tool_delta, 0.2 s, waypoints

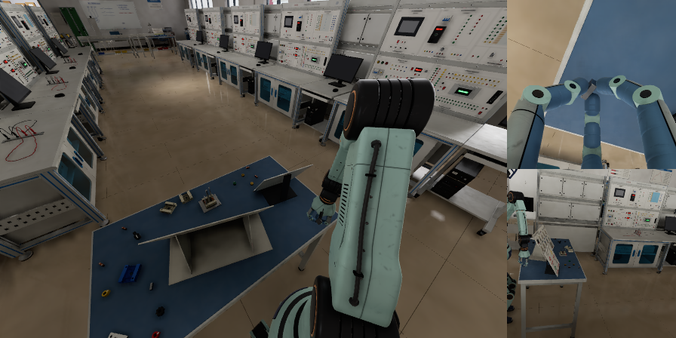R 290 689 413, 0 100 1, -50 -1 87, 9, tips 0 -12 147, 12 7 146, -10 7 146. Base. Camera 748, 0 68 74, 100 0 0

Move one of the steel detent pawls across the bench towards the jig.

R536527460501501476491t500504498i497496498m501497499 B500500500
